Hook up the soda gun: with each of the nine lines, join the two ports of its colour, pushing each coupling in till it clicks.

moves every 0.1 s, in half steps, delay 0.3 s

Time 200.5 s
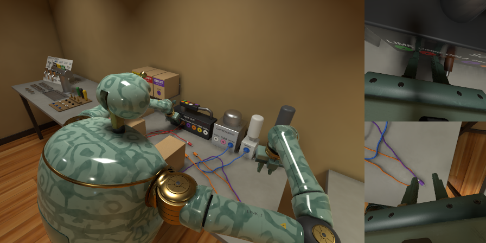C531 R585636379507597525596500471030e569602296 L495671531535581547580500439027e416605473

L475456466493500504500
L467450452487500510500
L469450439484508512500
L482458430481518516500
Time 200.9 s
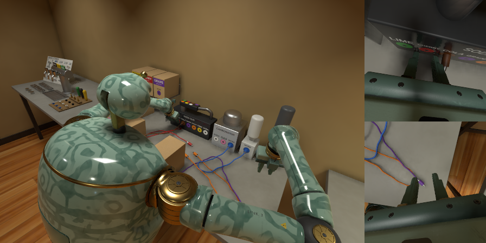C531 R585636379507597525596500471030e569602296 L494666529535581546579500439028e412602473

L504474424481532518500
L529488423484548516500e521486497
L549496418488560514500
L558502417490566515500
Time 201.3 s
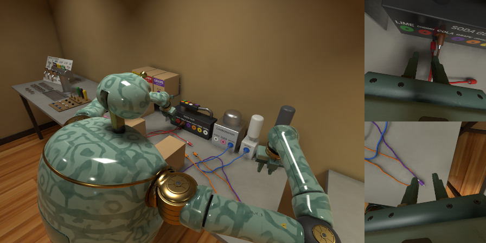C531 R585636379507597525596500471030e569602296 L488656516531588536575500434028e404594474

L562506419494568513500
L563506421496568509500
L563504421499570505500
L563504421498570501500
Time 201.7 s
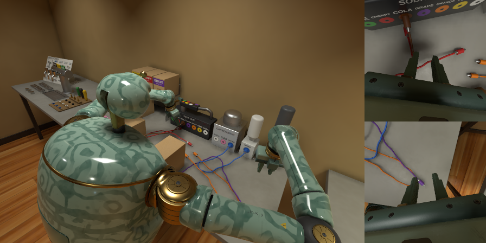C531 R585636379507597525596500471030e569602296 L497655499530594514541501409028e412594473

L564504420498570497500
L564504420499570494500e558520480
L558502426499564494500
L550502435497556495500
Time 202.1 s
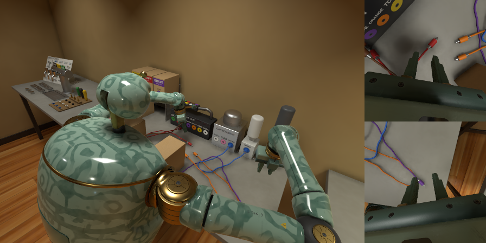C531 R585636379507597525596500471030e569602296 L511657481528596497489501401028e425598470

L539500449497544495500
L525500464498530497500
L514500480499516498500
L505500492499506498500
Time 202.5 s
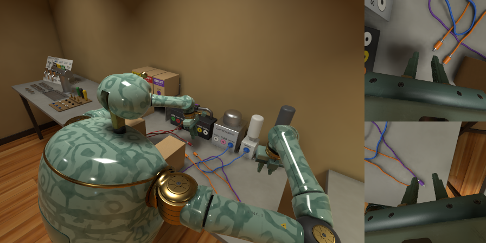C531 R585636379507597525596500471030e570602296 L524657465527595482444500417028e438603465

hold
hold
B501503500
B505513500
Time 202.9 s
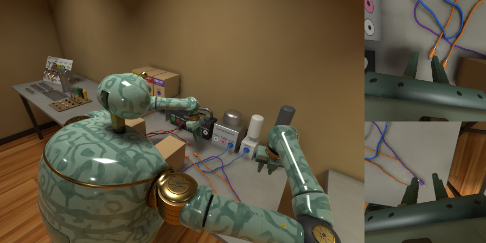C531 R585636379507597525596500471030e570602296 L528658460525594477432500427028e443605462

B510527500
B514539500
B516544500
B517546500
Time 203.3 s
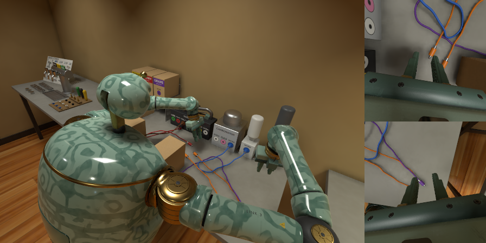C531 R584636380507596525596501471030e568602298 L527657461525594477432501427028e441605464

B516542500
B513534500
B508523500
hold
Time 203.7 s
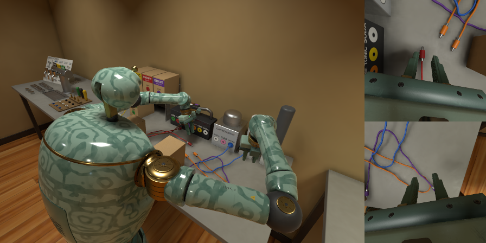C531 R573636398507597525596500471030e558602314 L516658479525594477432500427028e431605481

hold
hold
hold
hold
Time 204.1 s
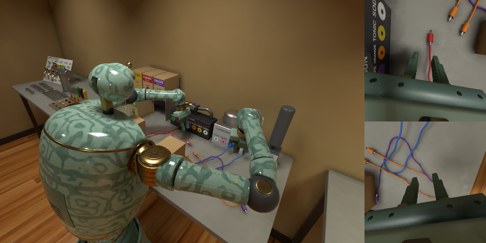C531 R567636407508597525596500471030e552602324 L510658489526594477432500427028e425605490

hold
hold
L502506492501496502500
L505514485502492503500
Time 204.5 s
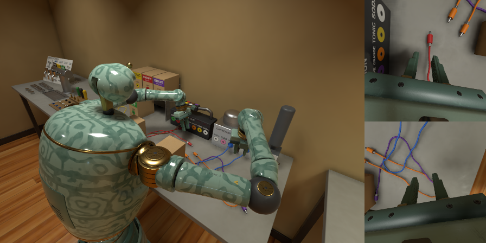C531 R567636407507597525596500471030e552602324 L510658488525594477432500427028e425605490

L513528474505488504500
L516540465506484506500
L517548466504484507500
L516552472503488505500
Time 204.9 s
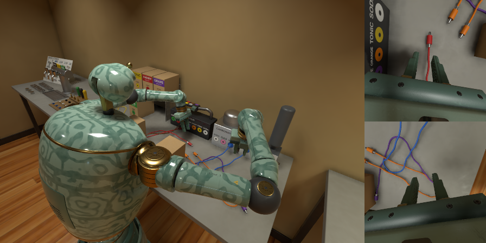C531 R567636407507597525596500471030e552602324 L511659487525594478434500425028e425605489

L514554480
L512548488
L509538492
L506528494
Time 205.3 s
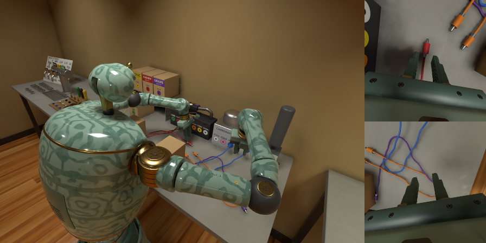C531 R567636407507597525596500471030e552602324 L514670480522596484443500418028e431609485

L504520495
L502512496
hold
L498500501
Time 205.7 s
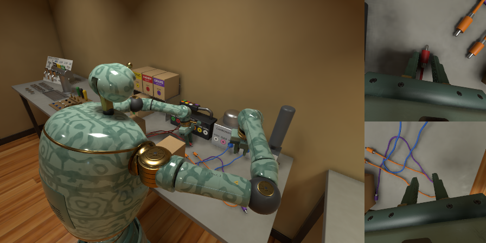C531 R567636407507597525596500471030e552602324 L517679478522596484443500418028e433615482

L498500501500500500472
hold
hold
hold
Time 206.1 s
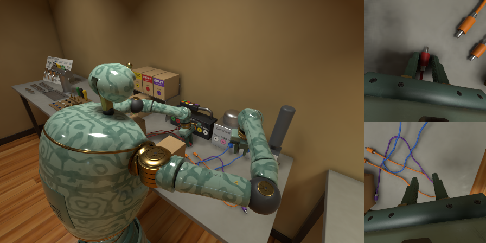C531 R567636407507597525596500471030e552602324 L517681478522596484443500418028e434616482

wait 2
L500498500500500500510
L500498500500500500506
hold
L499498498
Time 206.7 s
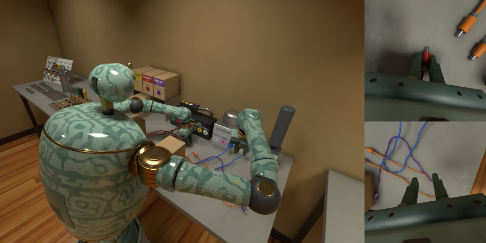C531 R567636407507597525596500471030e552602324 L517681478522596484443500418016e434616482

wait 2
L497498502
L495498503
L495500503
L496500500
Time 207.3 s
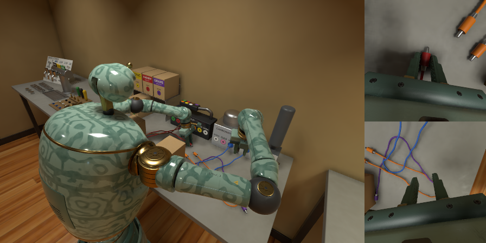C531 R567636407507597525596500471030e552602324 L517681478522596484443500418022e434616482

hold
hold
L500498500500500500477
hold
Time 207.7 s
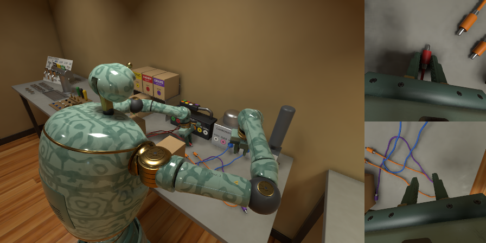C531 R567636407507597525596500471030e552602324 L516681478522596484443500418022e433616482

hold
hold
hold
hold
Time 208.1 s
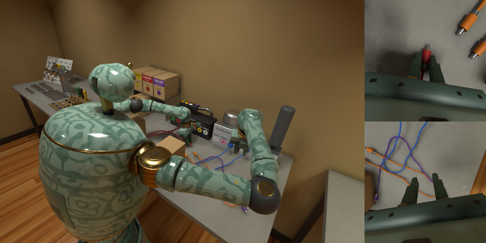C531 R567636407507597525596500471030e552602324 L516681478522596484443500418016e433616482

L499490498
L496480500501500497500
L493460504500500496500e482474517
L487444510496498493500e473466525
L479430515492496491500e456464535
L468424524490494487500
L454428536491486489500
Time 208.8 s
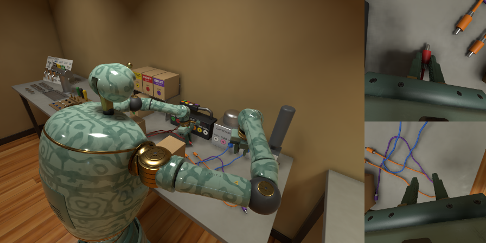C531 R567636407507597525596500471030e552602324 L516676479524596484443501418016e431613484

L441438546494478494500
L430454555498470501500
L422464565501464506500
L419470567502462508500e428460519
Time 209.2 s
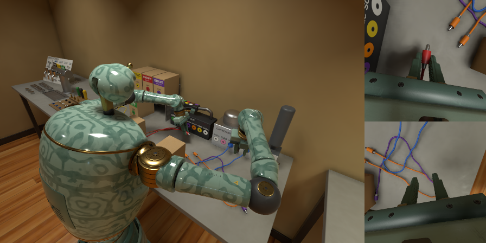C531 R567636407507597525596500471030e552602324 L509661484533592481449501414016e419605493

L417472568503462510500
L415470569502460511500
L417472568502460511500
L415472569501460509500
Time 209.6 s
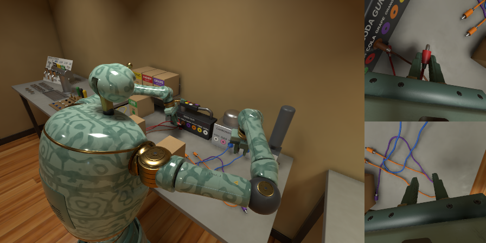C531 R567636407507597525596500471030e552602324 L493652497535593490472500404016e402598500

L416470566500462507500
L417470568499462503500
L419470567501460497500e430480492
L419470567504460491500e427486490
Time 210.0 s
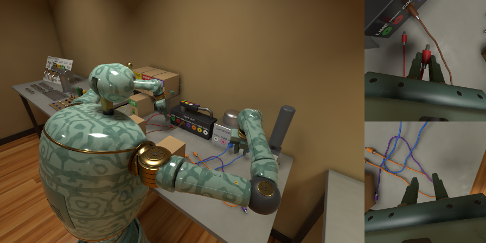C531 R567636407507597525596500471030e552602324 L475646512531595501502500400016e387592501

L420468566505462488500
L421468567506462487500
L421468567509462488500
L421468567509460488500
